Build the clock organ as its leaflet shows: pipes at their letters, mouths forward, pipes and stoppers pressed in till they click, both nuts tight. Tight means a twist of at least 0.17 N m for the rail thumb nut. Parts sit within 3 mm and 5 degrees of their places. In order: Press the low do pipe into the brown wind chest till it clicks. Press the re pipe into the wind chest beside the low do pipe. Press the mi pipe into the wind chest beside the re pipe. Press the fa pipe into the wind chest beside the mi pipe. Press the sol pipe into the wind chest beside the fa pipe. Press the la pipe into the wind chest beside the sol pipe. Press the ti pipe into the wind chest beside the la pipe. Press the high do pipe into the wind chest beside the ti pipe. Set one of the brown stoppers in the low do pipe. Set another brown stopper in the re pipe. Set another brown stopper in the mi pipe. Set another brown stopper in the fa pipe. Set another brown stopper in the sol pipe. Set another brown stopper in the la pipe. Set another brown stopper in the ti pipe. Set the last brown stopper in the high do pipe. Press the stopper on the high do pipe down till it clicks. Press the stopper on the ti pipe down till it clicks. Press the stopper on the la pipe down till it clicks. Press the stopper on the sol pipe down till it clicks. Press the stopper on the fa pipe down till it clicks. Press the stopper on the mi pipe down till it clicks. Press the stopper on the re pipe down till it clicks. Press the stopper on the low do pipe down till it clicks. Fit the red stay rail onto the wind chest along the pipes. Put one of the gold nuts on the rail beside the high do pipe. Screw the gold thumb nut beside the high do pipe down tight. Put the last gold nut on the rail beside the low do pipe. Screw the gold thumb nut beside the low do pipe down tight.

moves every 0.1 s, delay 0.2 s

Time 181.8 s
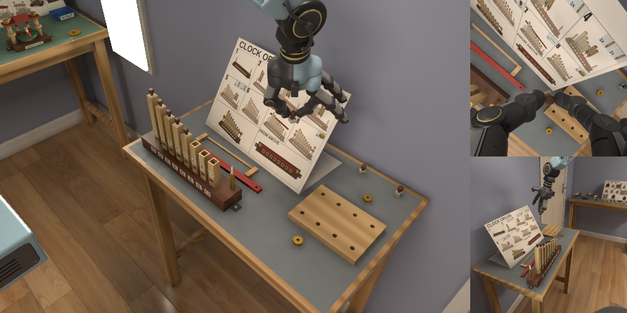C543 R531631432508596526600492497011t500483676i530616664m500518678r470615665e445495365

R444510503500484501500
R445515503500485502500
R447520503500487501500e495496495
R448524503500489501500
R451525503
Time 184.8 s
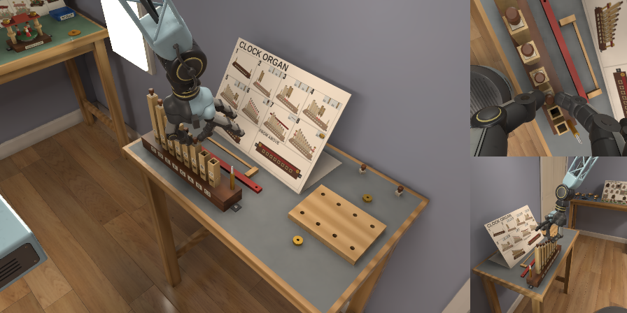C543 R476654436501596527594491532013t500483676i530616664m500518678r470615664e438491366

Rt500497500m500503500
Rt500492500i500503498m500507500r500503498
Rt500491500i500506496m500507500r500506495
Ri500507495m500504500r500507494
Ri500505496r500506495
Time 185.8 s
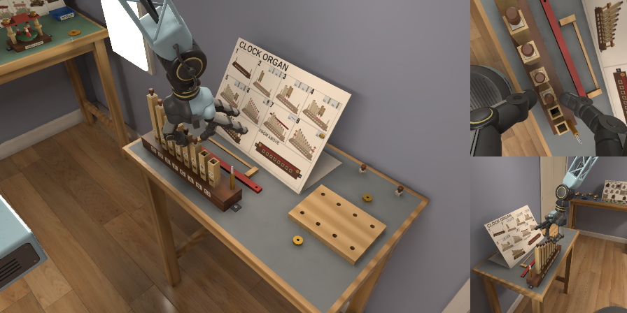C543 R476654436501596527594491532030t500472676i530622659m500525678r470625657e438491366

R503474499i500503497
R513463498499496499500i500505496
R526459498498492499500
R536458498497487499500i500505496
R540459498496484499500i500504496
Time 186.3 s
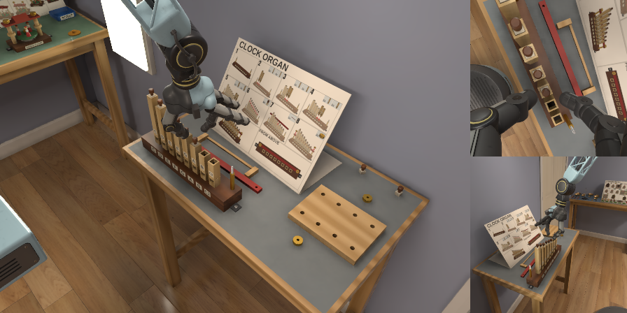C543 R480643435501597526593490535030t500472676i530621661m500525678r470625657e431487362

R541459497495481498500i500502498
R541460498495479497500
R544464497495477496500
R547468497495476496500
R551476496495475496500
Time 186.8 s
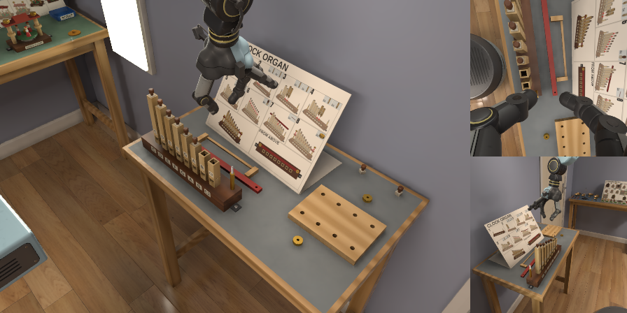C543 R500621434497598518577491564030t500472676i530625657m500525678r470625657e433487359

R554484496495475495500
R556493496496474494500
R556500496497473493500
R557505495498473492500
R556507495498473492500
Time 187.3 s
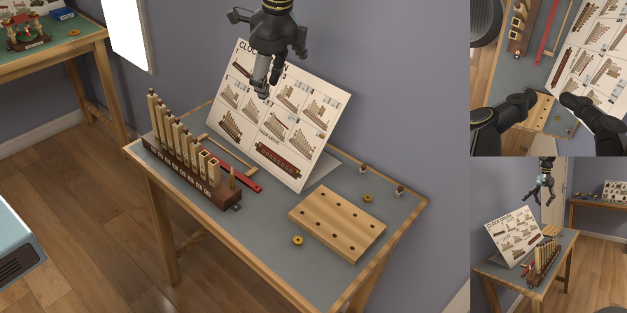C543 R528612431500600509539492592030t500472676i530625656m500525678r470625657e448496360

R556507495499473492500e534526494
R556507495500474492500
R557507494501475492500
R556507495501475492500
R556508495502476492500
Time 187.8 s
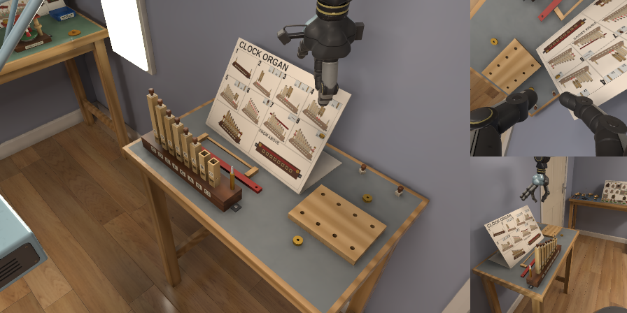C543 R557615428508599508491493599030t500472676i530625656m500525678r470625657e466510357

R556508494503477493500
R556507494503479494500
R556508495503480494500
R554510497503483495500
R552512496503485495500
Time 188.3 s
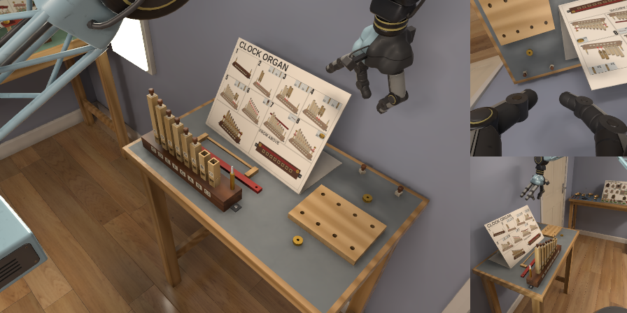C543 R587618425514598516450493586030t500472676i530625656m500525678r470625657e483530354

R545519496502491496500
R538528496
R530536499e516549522
R521546501500500499500e512543518
R512553501
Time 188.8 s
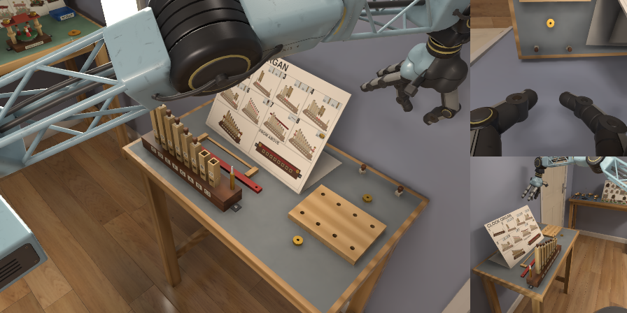C543 R610628423515596522435493576030t500472676i530625656m500525678r470625657e496559361

R505557500
R501557500
R499558501
R499556500
R499553500
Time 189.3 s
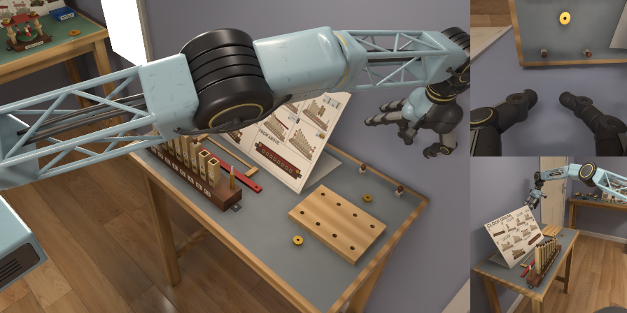C543 R615656423515596522435493576030t500472676i530625656m500525678r470625657e500574363

R499547500
R499537501
R500524500
R500511500
hold
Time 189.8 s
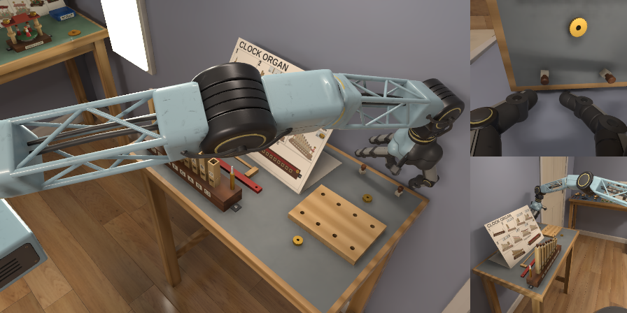C543 R615680423515596522435493576030t500472676i530625656m500525678r470625657e501586364

hold
R499505497t500502500m500498500
R498511494t500506500m500495500
R498513494m500495500
R499510498t500506500m500495500
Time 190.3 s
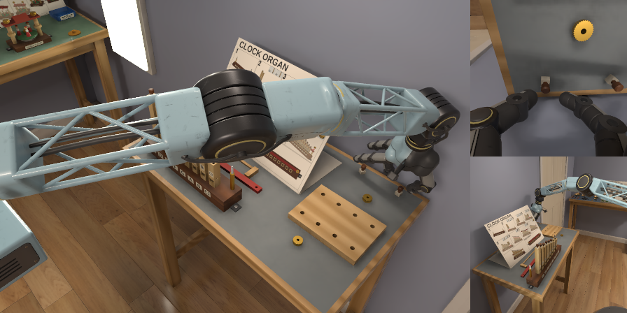C543 R615684422515596522435493576027t500474676i530625656m500524678r470625657e502586363

R500505500t500506500m500495500
Rt500506500m500495500
Rt500506500m500495500
Rt500501499m500499499
Rt500502499i500497503m500496499r500498501
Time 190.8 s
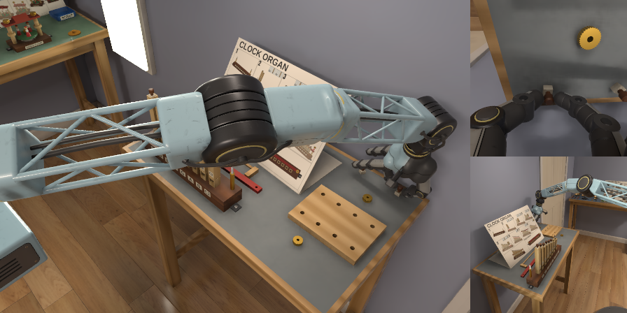C543 R615687421515596522435493576012t500482676i530625656m500517679r470625657e502588363

R500498500i500494505m500496498r500497503
R500490500t500503499r500495504
R498482499m500496499r500494505
R490476492i500496503r500497502
R481475484r500502498
